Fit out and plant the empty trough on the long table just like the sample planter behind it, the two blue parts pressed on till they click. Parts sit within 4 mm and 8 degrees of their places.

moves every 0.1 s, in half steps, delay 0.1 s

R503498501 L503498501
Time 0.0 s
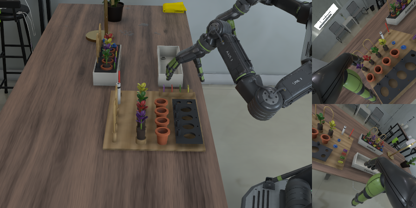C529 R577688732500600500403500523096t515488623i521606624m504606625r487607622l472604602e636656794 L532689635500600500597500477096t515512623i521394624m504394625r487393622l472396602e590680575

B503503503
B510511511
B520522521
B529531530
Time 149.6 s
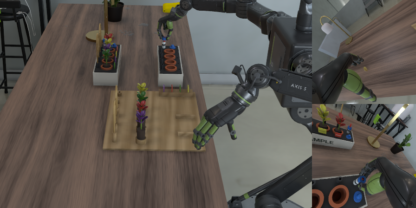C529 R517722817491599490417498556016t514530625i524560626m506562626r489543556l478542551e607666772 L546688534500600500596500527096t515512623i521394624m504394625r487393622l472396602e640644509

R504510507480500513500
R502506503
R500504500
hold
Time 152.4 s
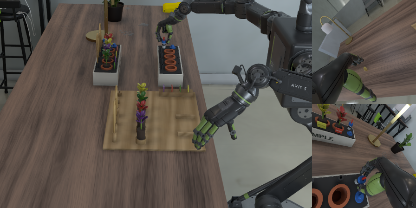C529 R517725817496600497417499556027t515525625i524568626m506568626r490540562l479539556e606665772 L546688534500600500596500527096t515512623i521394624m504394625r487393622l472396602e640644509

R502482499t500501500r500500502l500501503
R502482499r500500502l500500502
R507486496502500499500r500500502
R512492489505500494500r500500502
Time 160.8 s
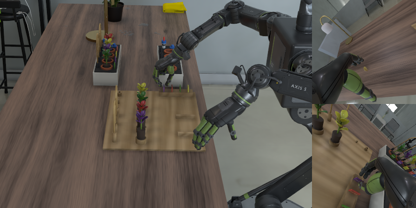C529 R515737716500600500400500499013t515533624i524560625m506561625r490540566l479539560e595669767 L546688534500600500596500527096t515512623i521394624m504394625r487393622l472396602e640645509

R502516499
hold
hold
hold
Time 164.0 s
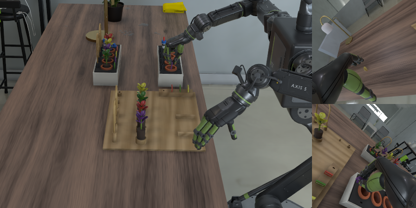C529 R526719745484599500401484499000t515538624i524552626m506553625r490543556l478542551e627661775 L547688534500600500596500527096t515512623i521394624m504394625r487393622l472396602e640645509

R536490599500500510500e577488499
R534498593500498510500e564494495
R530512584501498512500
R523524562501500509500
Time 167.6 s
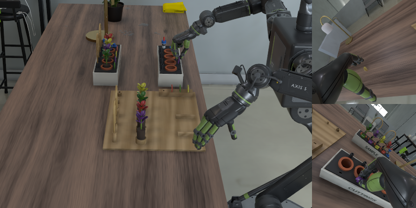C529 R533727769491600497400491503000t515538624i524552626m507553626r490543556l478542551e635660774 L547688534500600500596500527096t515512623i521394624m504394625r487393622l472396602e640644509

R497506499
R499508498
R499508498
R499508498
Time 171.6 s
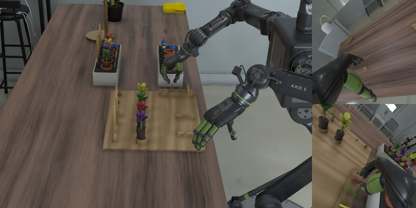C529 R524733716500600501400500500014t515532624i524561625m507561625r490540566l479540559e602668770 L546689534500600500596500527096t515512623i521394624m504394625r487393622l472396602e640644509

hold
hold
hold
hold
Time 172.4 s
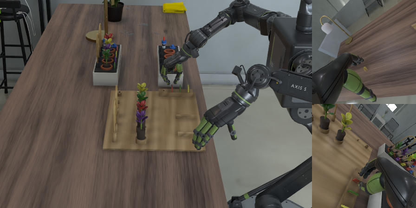C529 R524733716500600500400500500014t515532624i524561625m507561625r490540566l479540559e601668770 L546688534500600500596500527096t515512623i521394624m504394625r487393622l472396602e640644509

hold
hold
hold
R502510499
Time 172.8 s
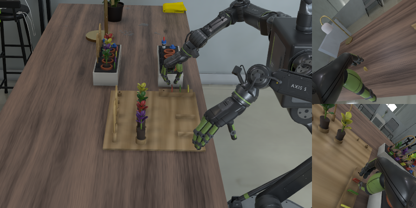C529 R524733716500600500400500500014t515532624i524561625m507561625r490540566l479540559e602668770 L546688534500600500596500527096t515512623i521394624m504394625r487393622l472396602e640644509

R502522499500498500500
R503528501
R501526502
R500516500
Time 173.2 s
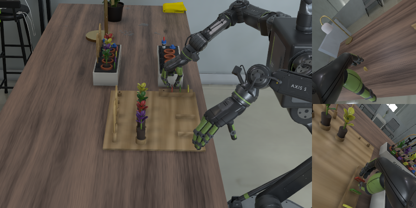C529 R525738716500600500400500499014t515532624i524561625m507561625r490540566l479540559e601669770 L546688534500600500596500527096t515512623i521394624m504394625r487393622l472396602e640644509

hold
hold
hold
Rt500504500i500495500m500495500
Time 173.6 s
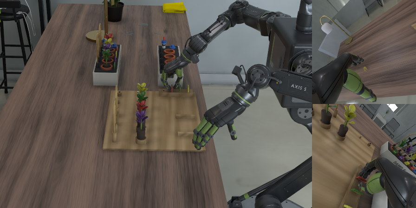C529 R524739716500600500400500499014t515532624i524561625m507561625r490540566l479540559e601670770 L546688534500600500596500527096t515512623i521394624m504394625r487393622l472396602e640644509

hold
Rt500504500i500494500m500494500
Rt500504500i500494500m500494500
Rt500504500i500494500m500495500
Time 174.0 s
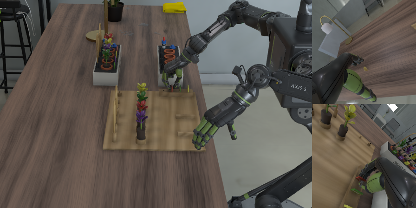C529 R524739716500600500400500499004t515536624i524555626m507555626r490540566l479540559e601670770 L546688534500600500596500527096t515512623i521394624m504394625r487393622l472396602e640644509

Rt501500500i500498499m500499499
Rt501505498i499498498m499498498
Rt501510497i499497498m499496498r500500497l500500498
Rt501512496i499496499m499495498
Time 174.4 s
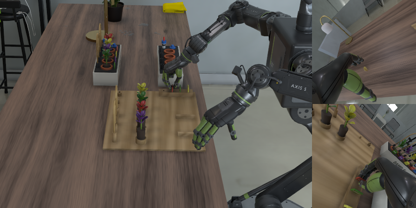C529 R524739716500600500400500499001t515537624i524553625m506553625r490540565l479540559e601670770 L546688534500600500596500527096t515512623i521394624m504394625r487393622l472396602e640644509

Ri499495498r500500497l501500497
Ri498493497m500494497r500500497
Rl501501498
Ri498494498r500500497l500500498
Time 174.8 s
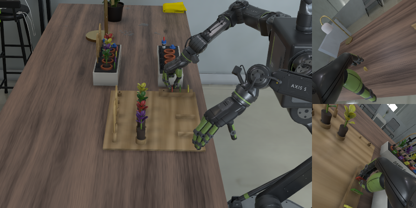C529 R524739716500600500400500499000t515538624i524552625m506553625r490540561l479540556e601670770 L546688534500600500596500527096t515512623i521394624m504394625r487393622l472396602e640644509

hold
Rt501511496r500501497l500500498
R501494502
R500486500r500501497l500501498
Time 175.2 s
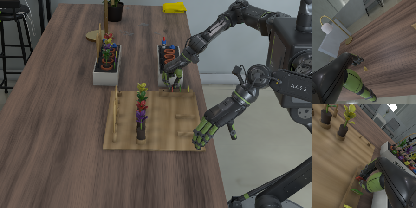C529 R524739716500600500400500499000t515538624i523553625m507553625r490541559l479540554e601670770 L546688534500600500596500527096t515512623i521394624m504394625r487393622l472396602e640644509

R500476500
R500466500
R501454502r500501499l500501499
R502442506499500503500
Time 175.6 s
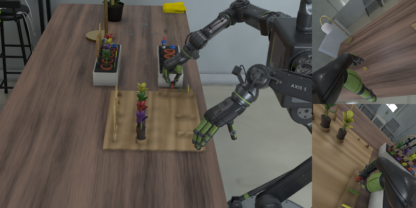C529 R524734716500600500400500499000t515538624i523553625m507553625r490541557l478541552e602669770 L546688534500600500596500527096t515512623i521394624m504394625r487393622l472396602e640644509

R505432521500500507500
R507426546500500510500
R509438571500500510500
R511460591498500508500
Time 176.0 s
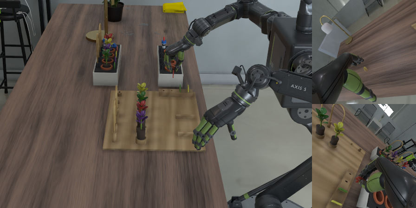C529 R525719723494600500400494499000t515538624i523553625m507553625r490542556l478542551e609665773 L546689534500600500596500527096t515512623i521394624m504394625r487393622l472396602e640644509

R512480603500500507500
R511492606500500507500
R510498607500500507500
R510500607498500508500
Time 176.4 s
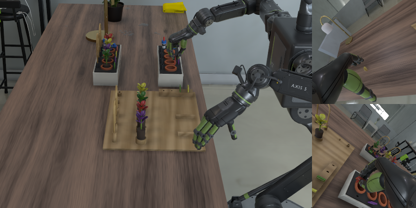C529 R528715745489599500401489499000t515538624i523553625m507553625r490542556l478542551e626661775 L547688534500600500596500527096t515512623i521394624m504394625r487393622l472396602e640644509

R511500606500500510500
R513500605501500509500e538496499
R511500606500500507500e528502498
R511500606500500507500e521504498
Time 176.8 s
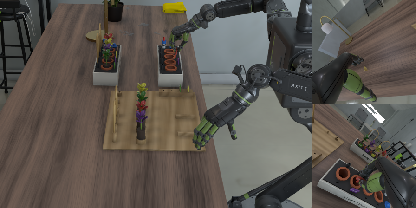C529 R531715768482598500402482499000t515538624i523553625m507553625r490542556l478542551e637659774 L547688534500600500596500527096t515512623i521394624m504394625r487393622l472396602e640644509

R511502606502500506500
R510504604502498506500
R509510595500498507500
R508524584500500507500
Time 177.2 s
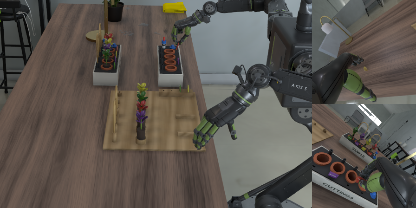C529 R534717794477597500403477499000t515538624i523553625m507553625r490542556l478542551e638661774 L547688534500600500596500527096t515512623i521394624m504394625r487393622l472396602e640644509

R505530562502500506500
R501530530
R500520507
R500508500
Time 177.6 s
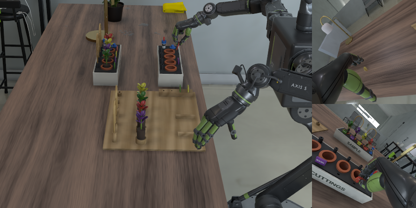C529 R534723802474597500403474499000t515538624i523553625m507553625r490542556l478542551e635662774 L547688534500600500596500527096t515512623i521394624m504394625r487393622l472396602e640644509

hold
hold
hold
hold
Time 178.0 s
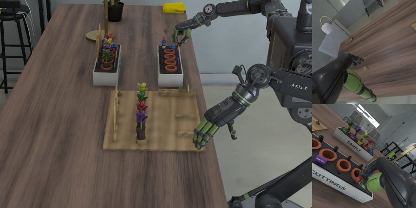C529 R535723802474597500403474499000t515538624i523553625m507553625r490542556l478542551e635662774 L547688534500600500596500527096t515512623i521394624m504394625r487393622l472396602e640644509

Rt500510497i499495498r499501499
hold
hold
hold
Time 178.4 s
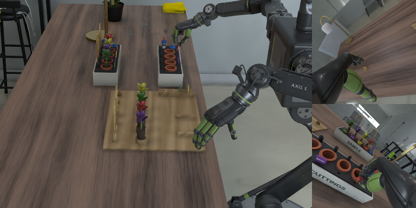C529 R534723802474597500403474499000t515538624i524552625m507553625r490543556l478542551e635662774 L547688534500600500596500527096t515512623i521394624m504394625r487393622l472396602e640644509

hold
R499498498
hold
hold
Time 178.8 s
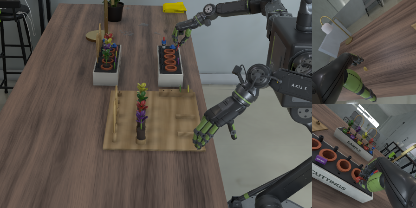C529 R534723802474597500403474499000t515538624i524553625m507553625r490543556l478542551e635662774 L547688534500600500596500527096t515512623i521394624m504394625r487393622l472396602e640644509

R498500497
R498504494503502501500
R498508494
R499506498
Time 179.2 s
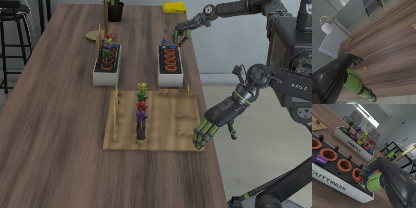C529 R534724802474597502403474499000t515538624i524553625m507553625r490543556l478542551e635662774 L547688534500600500596500527096t515512623i521394624m504394625r487393622l472396602e640644509

R500504500
R503502501
R506500498
R506500498
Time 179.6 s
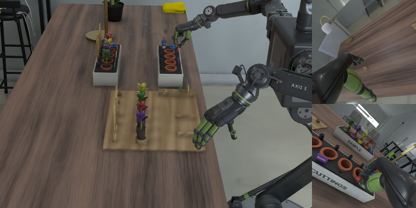C529 R535725802474597502403474499000t515538624i524553625m507553625r490543556l478542551e636662774 L547688534500600500596500527096t515512623i521394624m504394625r487393622l472396602e640644509

R504498499501500497500
R502500499500500493500
R496500498499500488500
R491500497500500483500
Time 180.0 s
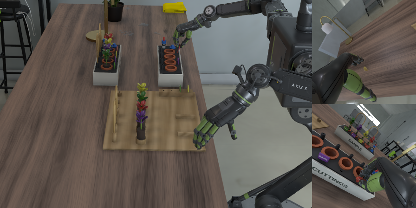C529 R536725802477597501403477499000t515538624i524552625m507553625r490543556l478542551e636662774 L547688534500600500596500527096t515512623i521394624m504394625r487393622l472396602e640644509

R486502497501500480500
R484504498501500480500
R486506500500500483500
R488508501501500487500
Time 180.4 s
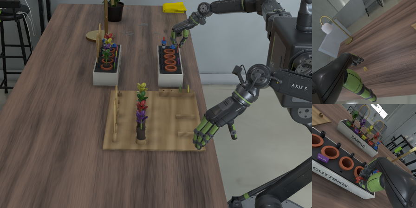C529 R533725802492600502400492500000t514538624i524552625m507553625r490543556l478542551e628662775 L547688534500600500596500527096t515512623i521394624m504394625r487393622l472396602e640644509

R504498499499500506500
R509498499500500510500
hold
hold
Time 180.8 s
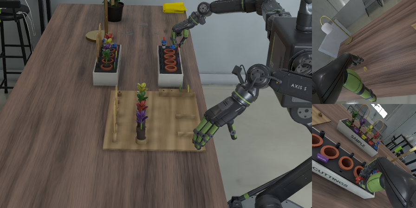C529 R534725802489599502401489500000t514538624i524552625m507553625r490543556l478542551e630662775 L547688534500600500596500527096t515512623i521394624m504394625r487393622l472396602e640644509

hold
hold
R499494498
R499490498
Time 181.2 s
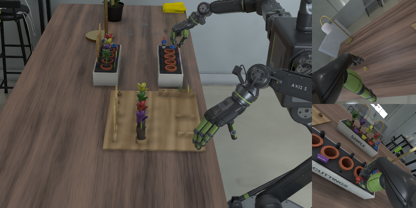C529 R534725802489599502401489500000t514538624i524552625m507553625r490543556l478542551e630662775 L547688534500600500596500527096t515512623i521394624m504394625r487393622l472396602e640644509

R500486500t501511496
R500486500
R499490498
R499494498
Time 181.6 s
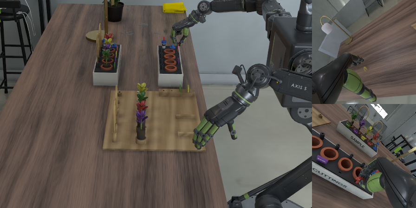C529 R534723802489599502401489500000t514538624i524552625m507553625r490543556l478542551e630661775 L547688534500600500596500527096t515512623i521394624m504394625r487393622l472396602e640644509

hold
hold
R502500499499500513500
R504502499499498523500
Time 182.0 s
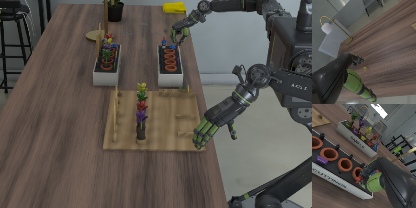C529 R533723801488599501401488499000t514538624i524552625m507553625r490543556l478542551e630661775 L547688534500600500596500527096t515512623i521394624m504394625r487393622l472396602e640644509

R507504500497498528500
R506502501497500528500
R504502502500502517500
hold
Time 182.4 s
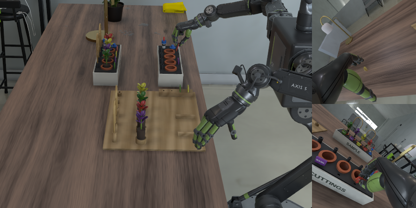C529 R534723802469595500405469500000t514538624i524552625m507553625r490543556l478542551e636662774 L547688534500600500596500527096t515512623i521394624m504394625r487393622l472396602e640644509

hold
hold
hold
hold
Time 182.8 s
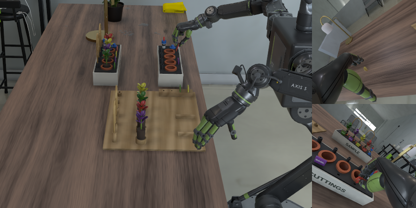C529 R534724802468595501405468500000t514538624i524552625m507553625r490543556l478542551e637662774 L547688534500600500596500527096t515512623i521394624m504394625r487393622l472396602e640644509

hold
R499500498
R499506498
R499508498
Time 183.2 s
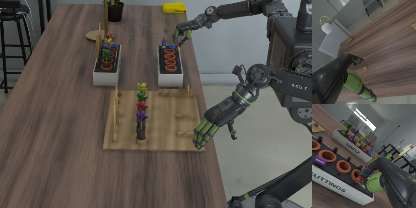C529 R534724802468595501405468500000t514538624i524552625m507553625r490543556l478542551e637662774 L547688534500600500596500527096t515512623i521394624m504394625r487393622l472396602e640644509

R501508497
R502504499
R504502499
R506500498
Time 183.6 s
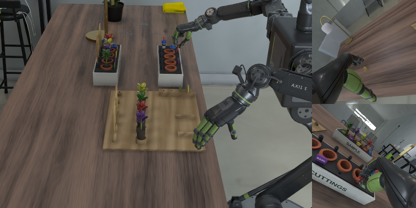C529 R535726802468595501405468500000t514538624i524552625m507553625r490543556l478542551e637663774 L547688534500600500596500527096t515512623i521394624m504394625r487393622l472396602e640644509

R506500498
R504500499501500497500
R503500501501500494500
R497498499502500489500
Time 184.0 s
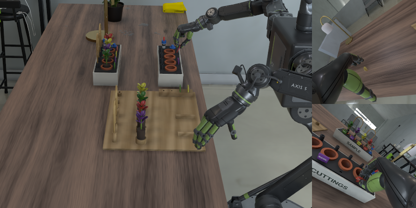C529 R536726802469595501405469500000t515538624i524552625m507553625r490543556l478542551e637663774 L547688534500600500596500527096t515512623i521394624m504394625r487393622l472396602e640644509

R490500500500500483500
R484500498501500480500
R484502498501500480500
R486502497500500483500
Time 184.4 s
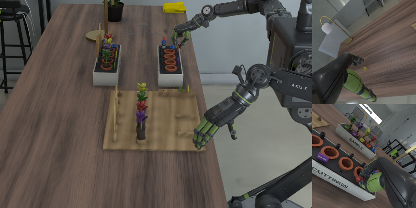C529 R534726802481598501402481499000t515538624i524552625m507553625r490543556l478542551e633661775 L547688534500600500596500527096t515512623i521394624m504394625r487393622l472396602e640644509

R489502498501500487500
R494504499
R497506499
R500508500
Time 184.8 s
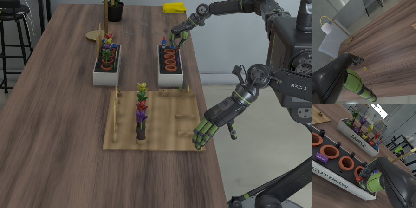C529 R533728802489599501401489499000t515538624i524552625m507553625r490543556l478542551e628662775 L547688534500600500596500527096t515512623i521394624m504394625r487393622l472396602e640644509

R499508498
R499506498
R499504498
hold
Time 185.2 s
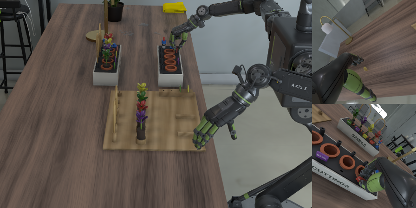C529 R533729802489599501401489499000t515538624i524552625m507553625r490543556l478542551e627662775 L547688534500600500596500527096t515512623i521394624m504394625r487393622l472396602e640644509

hold
hold
Rt501506498i500498499m499497498
Rt500501500i500499500m500499500
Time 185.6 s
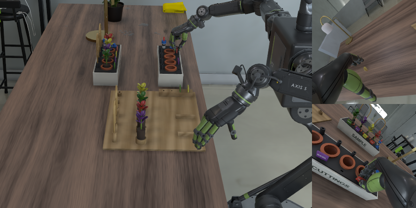C529 R533730802489599501401489499000t515538624i524553625m506553625r490543556l478542551e627662775 L547688534500600500596500527096t515512623i521394624m504394625r487393622l472396602e640644509

Rt500498500i500502500m500502500
Rt500496500i500504500m500504500
Rt500495500i501509500m500508500r500499502l500500501
Rt500495500i500507500r500499504l501498503
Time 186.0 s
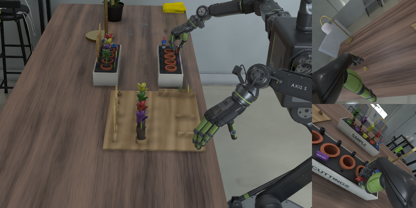C529 R532730802489599501401489499006t514535624i524555625m506556625r490543556l478542551e627662775 L547688534500600500596500527096t515512623i521394624m504394625r487393622l472396602e640644509

Rt500499500i500504500m500504500r500498507l501497504
Rl500499504
Rr500500503l500500503
Rr500500502l500500503
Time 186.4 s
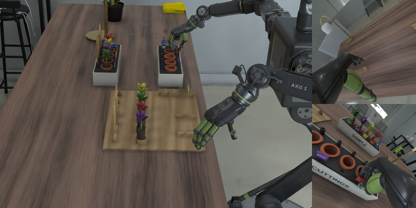C529 R532730802489599501401489499014t514533624i524561625m506561625r490541562l478540556e627662775 L547688534500600500596500527096t515512623i521394624m504394625r487393622l472396602e640644509

Rr500500502
Rr500500502
Rr500500502l501500501
R500496500l501500501
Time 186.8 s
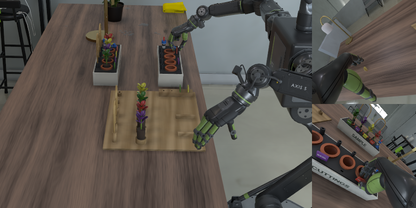C529 R532730802489599501401489499013t515533624i524561625m506561625r490541565l478539558e627662775 L547688534500600500596500527096t515512623i521394624m504394625r487393622l472396602e640644509

R500490500l501500501
R500484500
R501476497
R500472490
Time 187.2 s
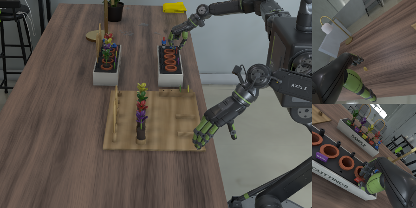C529 R533728802489599501401489499013t515533624i524561625m506561625r490541566l479539559e628662775 L547688534500600500596500527096t515512623i521394624m504394625r487393622l472396602e640644509

R500472471499502498500
R499478445499500496500
R500486418499500496500
R502494400499500496500
